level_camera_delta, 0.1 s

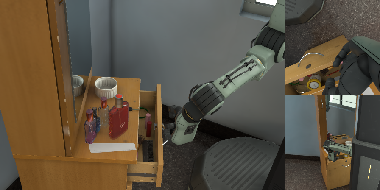R 130 774 860, -45 43 78, 11 90 -43, 18, tips 22 30 129, 23 82 130, 8 52 90, -13 49 80. Camera 967, 3 61 79, 100 -5 0

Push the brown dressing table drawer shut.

R506517504505485491501t500500500i500500500m500501500r500500500
